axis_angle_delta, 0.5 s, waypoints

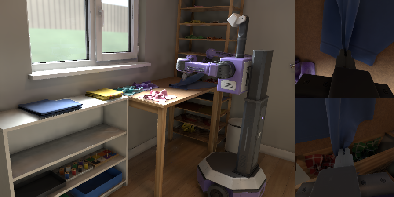R 563 -472 917, 40 -25 -88, 91 24 35, 3. L 554 -62 867, 39 -15 -91, -92 0 -40, 4. Base. Camera -583 1818 1243, 62 -75 -25, -76 -64 3

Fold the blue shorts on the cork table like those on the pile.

right position: -4.8 -0.5 -2.4; rotation: -0.39 0.11 0.91 19.8; gripper: 0.0
left position: -1.2 0.2 -1.6; rotation: 0.54 -0.77 -0.32 7.8; gripper: 0.0
base: 0.0 0.0 0.0
